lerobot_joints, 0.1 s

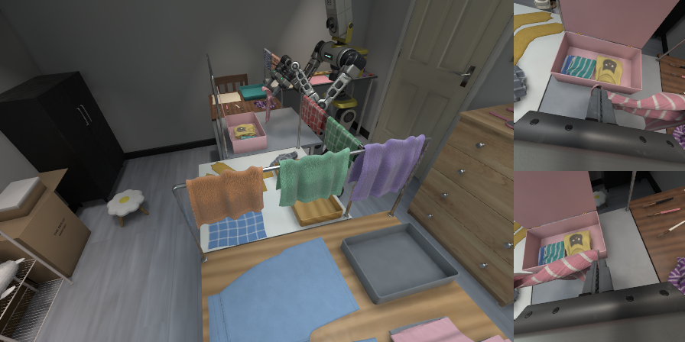R joints 32 -3 -24 115 -8 -106 21, 514 -94 1067, 68 0 -73, -1 -100 0, 2. L joints 37 5 -30 115 2 -107 31, 515 91 1069, 68 -1 -73, -1 -100 0, 1. Torso joints 486. Base. Camera 885 1452 1583, -12 -76 -64, -98 21 -6
{"right_j1.pos": 31.7, "right_j2.pos": -3.4, "right_j3.pos": -24.1, "right_j4.pos": 115.2, "right_j5.pos": -8.2, "right_j6.pos": -106.1, "right_j7.pos": 21.0, "right_grip.pos": 2, "left_j1.pos": 36.6, "left_j2.pos": 5.0, "left_j3.pos": -30.5, "left_j4.pos": 114.8, "left_j5.pos": 1.6, "left_j6.pos": -106.7, "left_j7.pos": 30.8, "left_grip.pos": 1, "t1.pos": 485.6, "forward.pos": 0.0, "left.pos": 0.0, "turn_left.pos": 0.0}

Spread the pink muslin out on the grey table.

{"right_j1.pos": 31.4, "right_j2.pos": -3.1, "right_j3.pos": -23.9, "right_j4.pos": 114.4, "right_j5.pos": -8.3, "right_j6.pos": -104.6, "right_j7.pos": 21.3, "right_grip.pos": 0, "left_j1.pos": 36.4, "left_j2.pos": 5.2, "left_j3.pos": -30.4, "left_j4.pos": 114.9, "left_j5.pos": 1.7, "left_j6.pos": -106.6, "left_j7.pos": 30.8, "left_grip.pos": 0, "t1.pos": 485.6, "forward.pos": 0.1, "left.pos": 0.0, "turn_left.pos": 0.0}
